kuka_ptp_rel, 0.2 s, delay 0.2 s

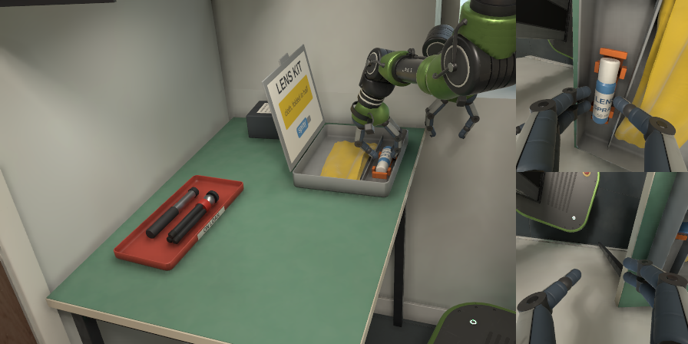R joints -6 -21 100 -11 -107 -21, 282 -210 51, 15 8 -99, 88 44 17, 59, tips 0 -39 145, 12 38 146, -12 38 146. L joints -40 3 77 -19 -62 -115, 392 -50 45, -22 -18 -96, 93 26 -27, 31, tips 0 25 145, 12 -24 147, -12 -23 147. Torso joints 768. Base. Camera -73 1055 668, 54 -69 -48, -82 -57 -11

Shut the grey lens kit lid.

R: GRIP(59.7)
L: PTP_REL {A1 0.75, A2 0.44, A3 5.85, A4 -2.39, A5 -3.85, A6 -2.76}
L: GRIP(33.8)
